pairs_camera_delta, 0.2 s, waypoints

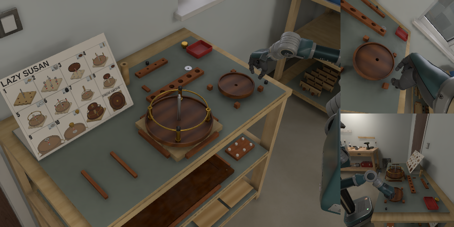R 350 -162 1560, 0 70 71, -58 -58 58, 14, tips 15 26 124, 15 67 125, 7 44 74, -9 41 66, -22 39 59. Base. Camera 1066, 0 -71 -70

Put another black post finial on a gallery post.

position x=+43 y=-3 z=+22 rotation rx=+0.2 ry=+0.1 rz=+0.3 thumb thumb_x=+0 thumb_y=-1 thumb_z=+0 index index_x=+0 index_y=+0 index_z=+0 middle middle_x=+0 middle_y=+0 middle_z=+0 ring ring_x=+0 ring_y=+0 ring_z=+0 little little_x=+0 little_y=+0 little_z=+0 | base forward=+0 left=+0 turn_left=+0.0
